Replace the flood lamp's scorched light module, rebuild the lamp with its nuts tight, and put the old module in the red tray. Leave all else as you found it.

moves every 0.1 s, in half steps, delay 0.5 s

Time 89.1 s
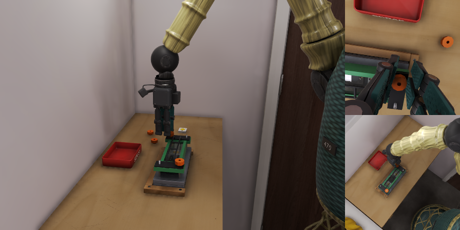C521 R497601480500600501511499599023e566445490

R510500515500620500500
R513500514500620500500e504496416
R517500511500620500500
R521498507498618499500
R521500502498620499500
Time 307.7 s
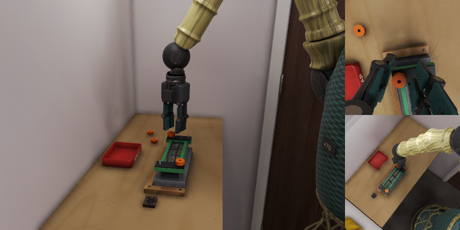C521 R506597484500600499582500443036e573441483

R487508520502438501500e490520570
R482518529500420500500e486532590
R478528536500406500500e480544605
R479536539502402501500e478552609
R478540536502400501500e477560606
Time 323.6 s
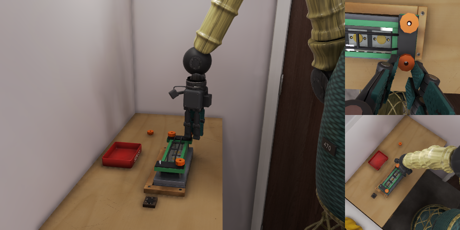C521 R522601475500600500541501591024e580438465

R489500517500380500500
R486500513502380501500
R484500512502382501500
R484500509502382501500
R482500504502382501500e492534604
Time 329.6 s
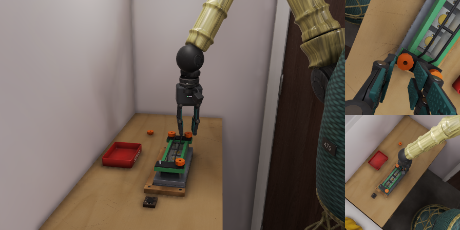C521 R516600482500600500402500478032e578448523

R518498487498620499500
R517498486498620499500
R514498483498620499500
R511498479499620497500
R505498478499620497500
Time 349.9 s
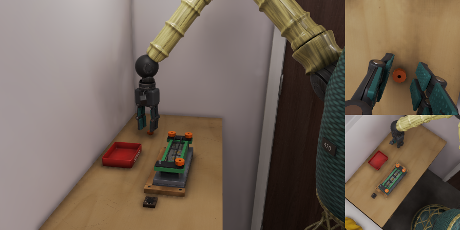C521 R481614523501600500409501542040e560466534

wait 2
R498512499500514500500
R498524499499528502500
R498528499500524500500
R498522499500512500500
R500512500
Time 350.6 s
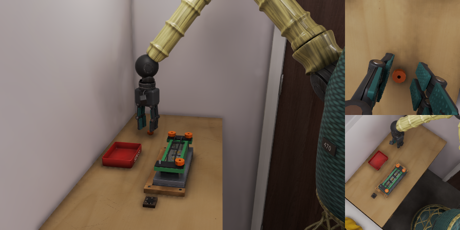C521 R481614523500600500409500542040e559466534

R500502500500502500480
hold
hold
hold
hold
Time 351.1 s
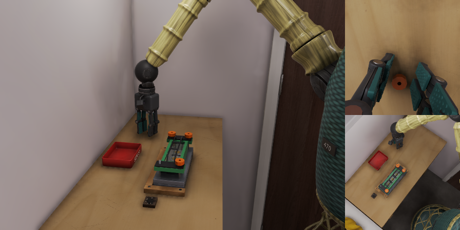C521 R480620523500600500417500556040e555468530

R500500500500500500492
hold
hold
R501486498
R501472494500498500500
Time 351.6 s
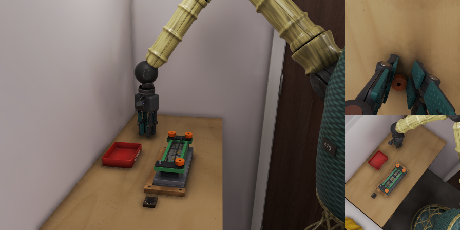C521 R480620523500600500417500556025e555468530

R506462480500494500500
R510460464500492500500
R511464442500486500500
R514468423500480500500
R519470410500476500500e512476473
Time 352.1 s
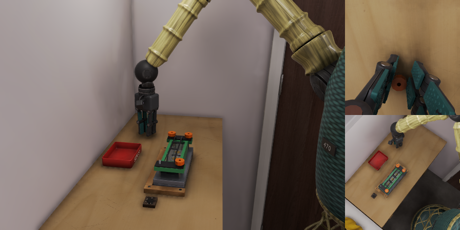C521 R480618523500600500417500556025e555467530

R520466404500474500500
R521466402500472500500
R519466401498474499500
R520466399498474499500
R519466401498474499500
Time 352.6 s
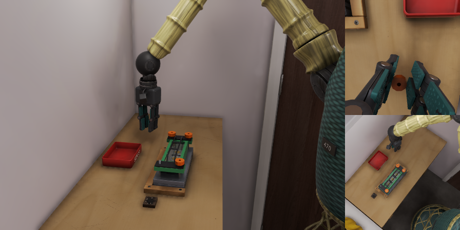C521 R483608507500600500410500543025e561459524

R521470402498474499500
R520472399498472499500
R521480398500472500500
R521486398500472500500
R520492395498472499500
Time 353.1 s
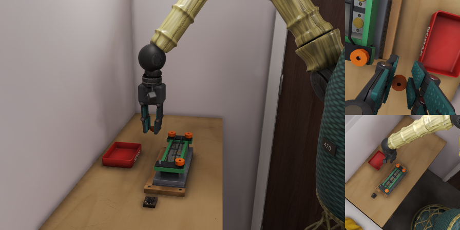C521 R488599480500600500402500519025e563453513

R519496397498472499500
R520500399497474501500
R520502399497474501500
R518500412498476499500
R514500432500482500500
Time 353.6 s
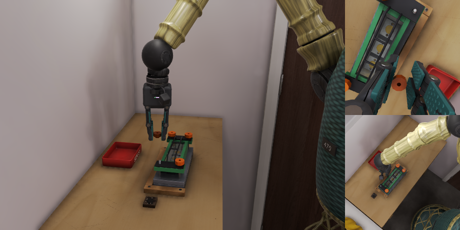C521 R493594453500600500400500493025e562450501

R508504456498488499500
R504506475498494499500
R503504490
hold
hold
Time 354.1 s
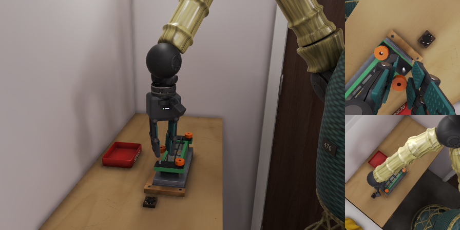C521 R497594430500600500404500472025e558451491

hold
hold
hold
R500500500
R499500502
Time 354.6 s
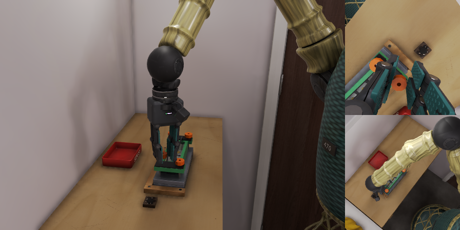C521 R498595425500600500405500468025e556451487

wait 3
R500502500
R498504504
R496504507
R495504509
R497504510
R496504507
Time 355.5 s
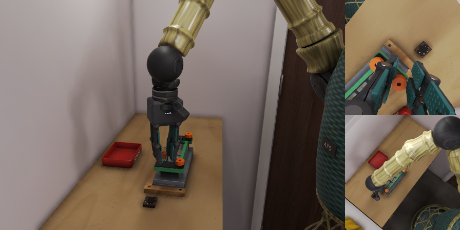C521 R498595426500600500405500468025e556452488

R496504507
R496506507
R497508505
R498508504
R499508502
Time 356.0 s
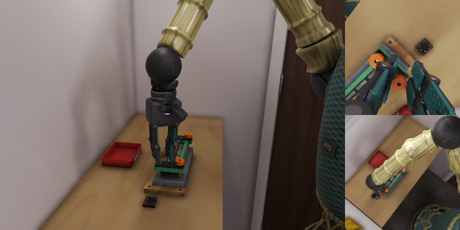C521 R497596428500600499405500469025e555452489

R500510500
R500510500
R500510500
R500508500
R500500500
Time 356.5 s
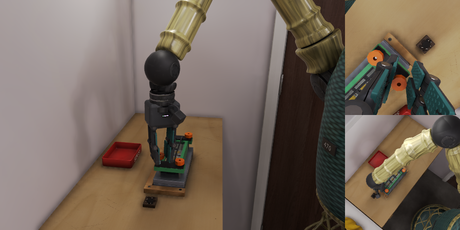C521 R496598430500600500405500468025e554453489

hold
hold
hold
hold
hold
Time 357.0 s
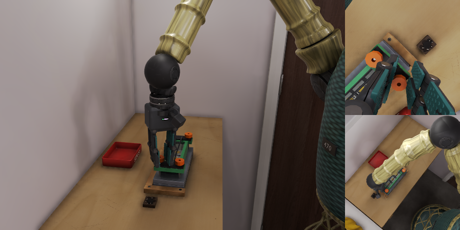C521 R496600430500600500405500468025e553454488

R492500498500548500506
R485500499500598500500
R481500501500620500500
R482500504500620500500
R484500509502620501500
R486500513503620499500
R491500518503620499500
R494500520500620500500
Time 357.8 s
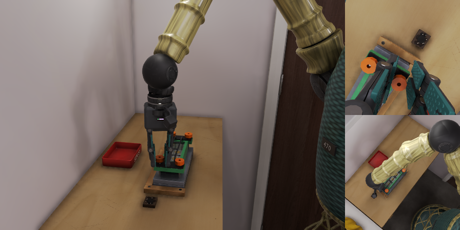C521 R495600429500600499400500503025e555452481

R498500521500620500500
R502500522503612499500
R503500515503578499500e516504445
R502500505503532499510e502500492
R500500496503466499507
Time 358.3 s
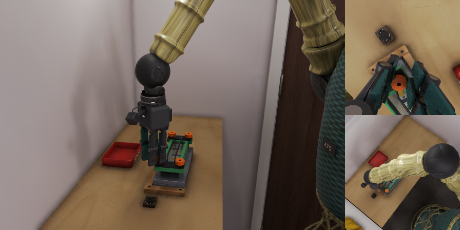C521 R490600432500600499459501591026e562448458

R499500486503410499500
R500500479502386501500
R502498479500380500500
R508498481500380500500
R512500486500382500500
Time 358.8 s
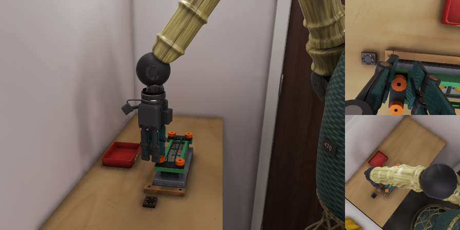C521 R490600436500600499534501594035e565448447

R516500488500382500500
R519500490500382500500
R519500494499382502500
R519500499499388502500
R513500500500422500500
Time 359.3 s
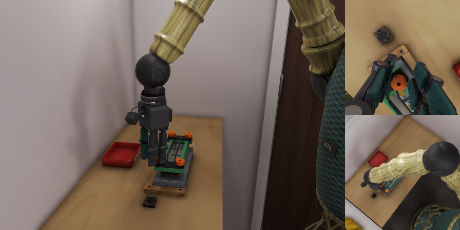C521 R491600431500600500434500575033e558449468

R504500500500468500490
R495500497500536500500
R488500496500590500500
R482498499501616498500
R479498505501620498500
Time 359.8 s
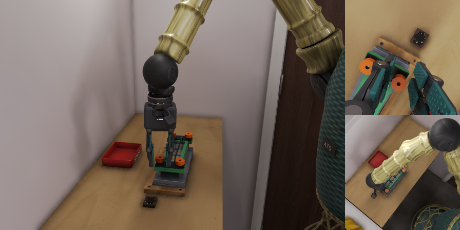C521 R496600430500600499402499479033e552455490

R483500511498620499500
R485500515499618502500
R488500518502618501497
R491500520503620499497
R498500521503620499500
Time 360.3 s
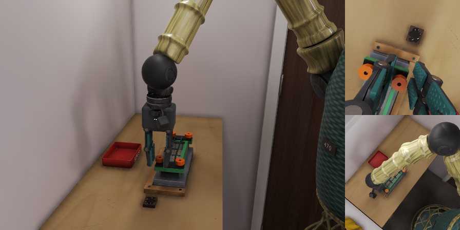C521 R494600429500600500403500526025e556451478

R500500521502610501500
R503500515502578501500
R502500505502532501507
R500500496503464499500
R499500486502408501500
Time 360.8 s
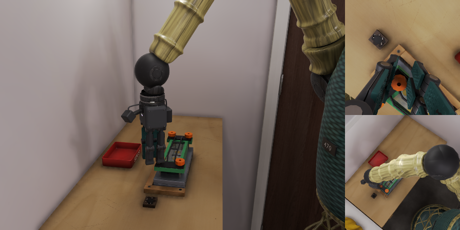C521 R490600434501600499492501600025e563448452

R501500482502384501500
R506500480500380500500
R509500480500380500500
R511500483499380502500
R516500488499380502500
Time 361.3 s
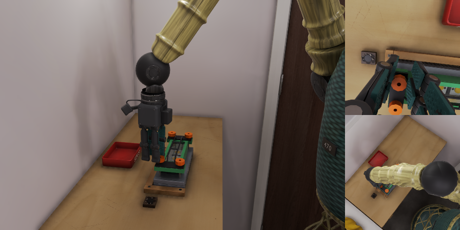C521 R490600435500600500517500598025e564448450

R518500492500382500500
R518500496502384501500
R519500499500390500500
R514500499500422500500
R504498500500468500490
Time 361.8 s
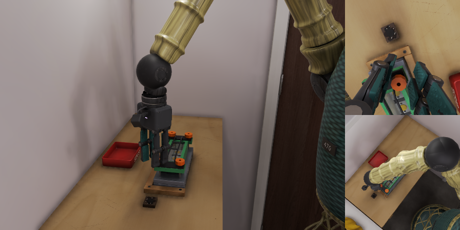C521 R492600430500600500419500558032e557450473

R495500497500534500500
R487500495498590499500
R482500499498616499500
R480500503500620500500
R482500508500620500500
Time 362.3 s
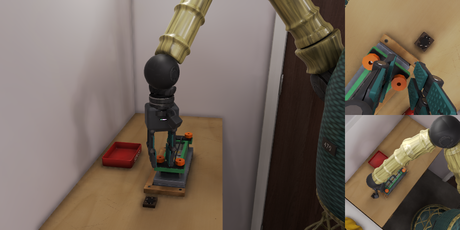C521 R496600430499600499404499473032e552455490

R483500514500620500500
R489500517500618500500
R492500519503618499500
R496500520503618499500
R500500521502612501500
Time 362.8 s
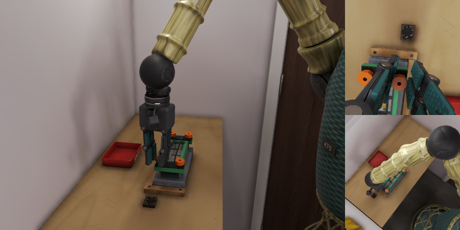C521 R493600430500600499411501546024e557450474

R501500514502578501500
R500500509503540499500
hold
R499500502502502501500
hold
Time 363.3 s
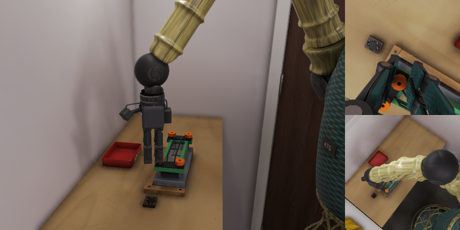C521 R490600434501600499503501600024e563448452

hold
R498500495502448501508
R496500486502398501500
R500500484502378501500
R503500481501380503500
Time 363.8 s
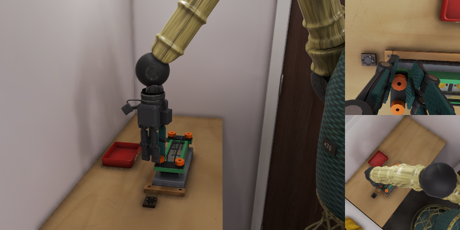C521 R490600436500600499541501591024e566449444

R509500480500382500500
R512500482500380500500
R516500488500382500500
R518500492500382500500
R521498495499382502500
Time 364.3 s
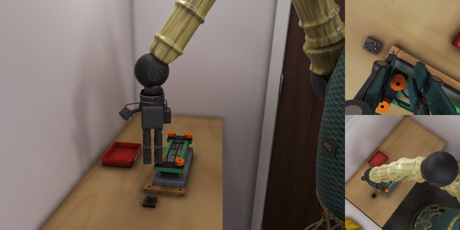C521 R490600434500600500473500596032e561448459

R519498499499388502500e476526596
R513500500500422500500e480522567
R504500500500470500491e492512528
R495500497500534500500
R487500495500590500500
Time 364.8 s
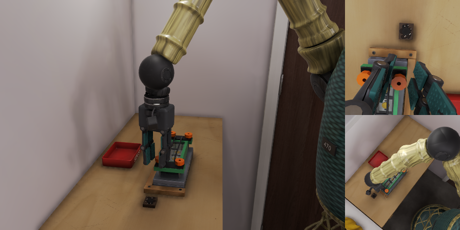C521 R493600430500600500404500529032e555451478

R482500499501616498500
R480500503500620500500
R482500508500620500496
R483500514500620500500
R487500516502618501500
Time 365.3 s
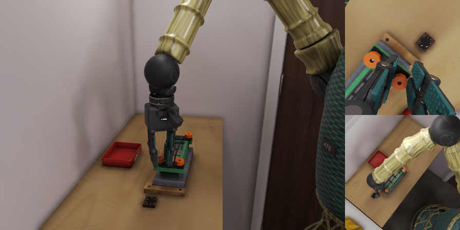C521 R495600430500600499400500492026e554453485

R490500519502618501500
R495500522502620501500
R498500521503610499500
R500500516503578499500
R501500507504532500510
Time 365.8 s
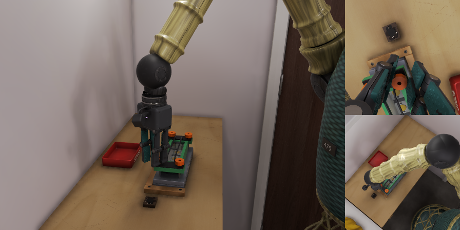C521 R491600432501600499449502586025e560449462

R499500497504466502507
R498500487502410501500
R501500482502384501500
R503500481502380501500
R509500480500380500500
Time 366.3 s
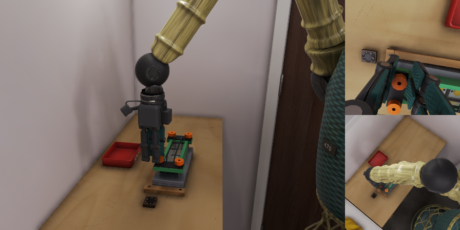C521 R490600436500600499537501593025e565449445

R512498482500380500500
R516498488500382500500
R518500492500384500500
R521500495500382500500
R519500499500390500500
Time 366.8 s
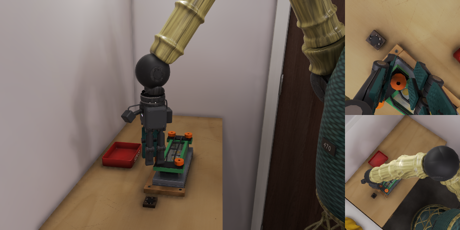C521 R490600433500600500462500593033e561449459

R513500500500424500500
R504500500499468502490
R495500497500534500500
R486500497500590500500
R482500499501616498500
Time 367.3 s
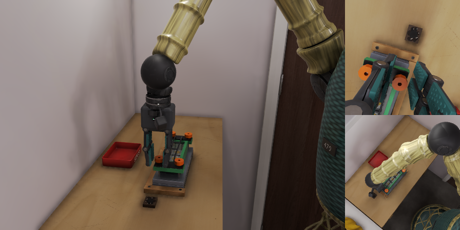C521 R495600430500600500400500506033e554453484

R482500504500622500500
R484500509500622500496
R485500515500620500500
R489500517500620500500
R491500520503620499500
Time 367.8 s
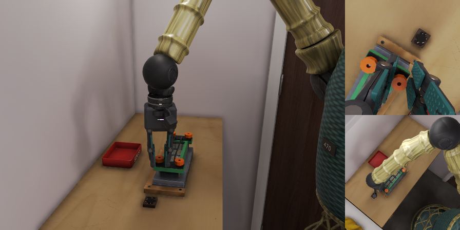C521 R495600430500600499400500502026e554453484

R498500521503618499500
R500500521503610499500
R503500515503578499500
R501500507504532500510
R499500497504466502507
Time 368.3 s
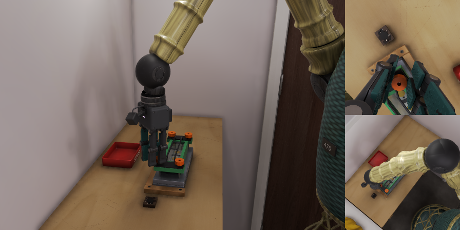C521 R490600433500600498470502595026e561449457

R498500487502408501500
R501500482502384501500
R503500481502380501500
R509500480502380501500
R512498482500382500500
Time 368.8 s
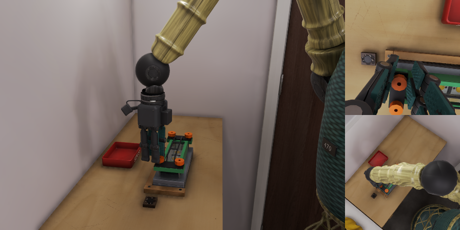C521 R490600436500600499534501594032e565449447

R516498488500382500500
R518500492500380500500
R521500495500382500500
R520500497500388500500
R513500500500424500500
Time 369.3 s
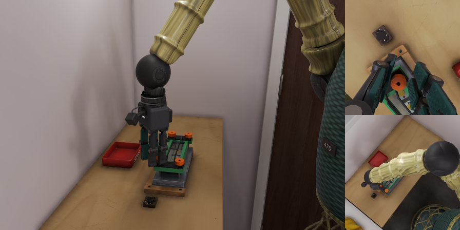C521 R491601432500600500442500582033e559449464

R504500500500468500490
R495500497500534500500
R486500497500590500500
R482500499500616500500
R481500506500622500500
